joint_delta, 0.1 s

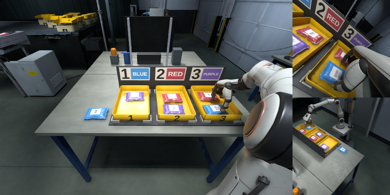R joints 36 9 97 16 56 -69, 596 -270 87, 1 0 -100, 100 4 1, 57, tips 21 13 176, 22 121 178, 8 61 106, -14 57 93, -30 55 85. Torso joints 339. Base. Head 0 38. Camera 28 155 568, 79 0 -62, 0 -100 0

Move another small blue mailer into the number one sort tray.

R496499500492498508501t500500500m500500500r500500500l500501499 B500500500 E500501
